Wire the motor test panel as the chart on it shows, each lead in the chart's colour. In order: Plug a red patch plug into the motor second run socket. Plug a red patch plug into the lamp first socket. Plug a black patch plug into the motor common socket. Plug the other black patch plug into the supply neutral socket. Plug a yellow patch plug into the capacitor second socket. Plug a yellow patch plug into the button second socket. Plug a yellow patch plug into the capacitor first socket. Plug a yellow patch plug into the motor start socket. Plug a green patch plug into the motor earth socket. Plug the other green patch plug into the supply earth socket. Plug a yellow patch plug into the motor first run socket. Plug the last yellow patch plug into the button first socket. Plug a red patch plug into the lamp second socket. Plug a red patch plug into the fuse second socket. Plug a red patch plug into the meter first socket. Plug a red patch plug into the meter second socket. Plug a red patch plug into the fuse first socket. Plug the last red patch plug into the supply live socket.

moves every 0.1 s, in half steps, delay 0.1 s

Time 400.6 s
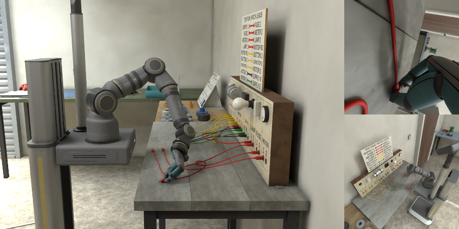C512 R492621545430563466544500410000t512532604i513550605m506537558e480529623

hold
Rm499497497
Rm499497497
hold
hold
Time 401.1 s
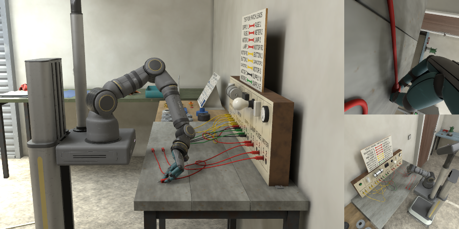C512 R492621545430563466544500410000t512532604i513550605m505534554e480529623

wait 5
R504476501
R511452498502496501500
R535428486500478500500
R560416473500458500500
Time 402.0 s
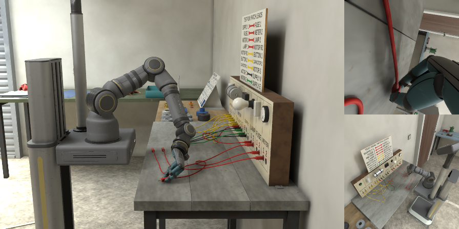C512 R493617545431563466544500410000t512532604i513550605m505534554e478525623

R589418464500438500500
R608424463500426500500
R617436470500418500500
R622448481500414500500
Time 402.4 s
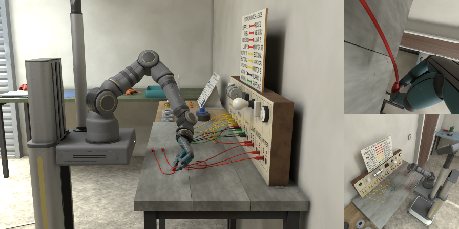C512 R506605540444563447569500427000t512532604i513550605m505534554e473520624

R622458494500412500500
R618468506500412500500
R611474518500414500500
R606476532502414501500
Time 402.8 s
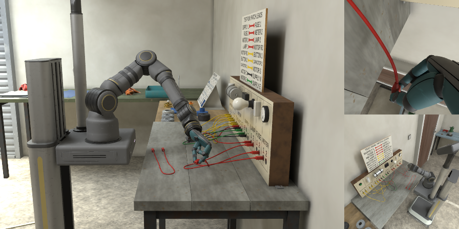C512 R525599537472563428593500463000t512532604i513550605m505534554e472526632

R601476546502412501500
R595476556501410498500
R587480568501408498500e506614525
R576482575500408497500
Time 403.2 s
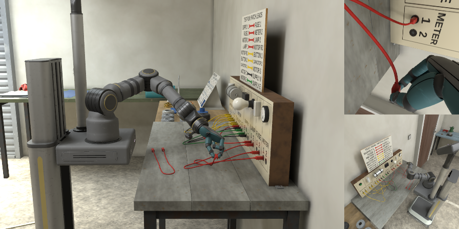C512 R540596543504564423600501506000t512532604i513550605m505534554e473547641

R564484581500410497500
R551488586500410497500
R539490592501412498500e514516488
R526492595501412498500
